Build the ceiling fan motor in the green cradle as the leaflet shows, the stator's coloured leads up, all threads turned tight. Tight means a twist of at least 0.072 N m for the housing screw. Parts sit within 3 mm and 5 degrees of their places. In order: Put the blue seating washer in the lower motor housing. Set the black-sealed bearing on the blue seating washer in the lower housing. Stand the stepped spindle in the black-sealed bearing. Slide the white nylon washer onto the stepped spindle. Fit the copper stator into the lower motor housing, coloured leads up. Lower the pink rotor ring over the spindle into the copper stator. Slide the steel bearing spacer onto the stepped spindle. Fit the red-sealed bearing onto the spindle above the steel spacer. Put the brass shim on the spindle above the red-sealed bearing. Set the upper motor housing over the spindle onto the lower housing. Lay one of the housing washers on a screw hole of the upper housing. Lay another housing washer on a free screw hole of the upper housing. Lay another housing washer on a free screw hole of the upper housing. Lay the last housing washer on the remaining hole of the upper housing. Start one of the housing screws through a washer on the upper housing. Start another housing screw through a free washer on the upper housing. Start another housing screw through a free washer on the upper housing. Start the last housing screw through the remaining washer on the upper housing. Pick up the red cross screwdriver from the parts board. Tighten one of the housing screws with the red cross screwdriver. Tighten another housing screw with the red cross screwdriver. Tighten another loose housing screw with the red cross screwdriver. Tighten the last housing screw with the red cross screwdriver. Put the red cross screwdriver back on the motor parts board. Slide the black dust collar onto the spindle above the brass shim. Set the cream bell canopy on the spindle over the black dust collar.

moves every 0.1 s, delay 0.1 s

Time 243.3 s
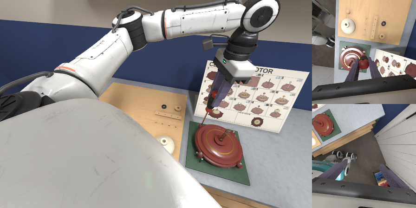C545 R599529191500600500565500424128e563486130 L554580330500600499498501600031e481525345 E549546

L500497500
L500494500501497499500
L500495500501478500500e499493499
L500499500500458500500e500493499
L500500500500450500500
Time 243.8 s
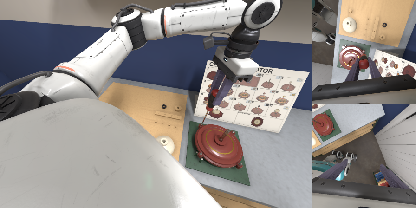C545 R599529191500600500565500424128e563486130 L554579330500600500475500597031e481523344 E549546

L499500500500448500500
L500500500500448500500e499495499
L500500500500448500500
L500499499500448500500
L500499500500449500500e499494499
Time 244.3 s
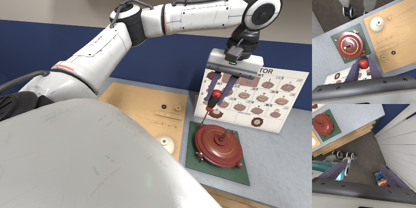C545 R599529191500600500565500424128e563486130 L554579330500600500405500531031e481521344 E549546

L500500500500449500500
L500500500500448500500
L500500499500448500500e498495499
L500499500500448500500
L500499500500448500500e499493498
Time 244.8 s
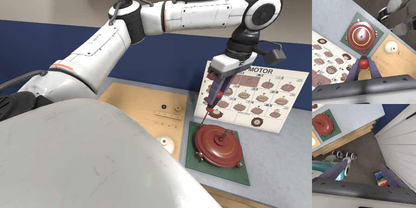C545 R599529191500600500565500424128e563487130 L554579329500600500422500437031e480518343 E549546

L500500500500448500500
L500500500500448500500
L500500500499448500500e499495499
L500500500499448500500
L500499500500448500500e498492498
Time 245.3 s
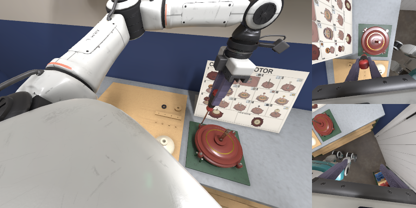C545 R599529191500600500565500424128e563486130 L554579330500600500512500401031e480515343 E549546

L500500500500448500500
L500499500500448500500
L500499500500448500500e499491497
L500500500500448500500
L500500500500448500500
